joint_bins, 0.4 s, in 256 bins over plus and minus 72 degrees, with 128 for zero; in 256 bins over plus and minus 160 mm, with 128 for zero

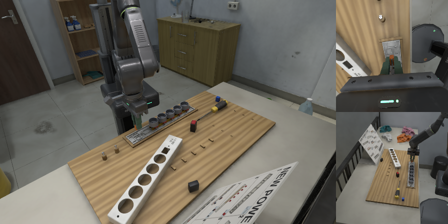R joints 7 30 107 0 43 76, 434 -114 79, 1 0 -100, -99 -12 -1, 11. Torso joints 424. Base. Camera 1012 -306 556, -71 41 -58, 52 86 -3

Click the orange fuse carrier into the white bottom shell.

131 133 132 129 120 120 0 128 128 128 128
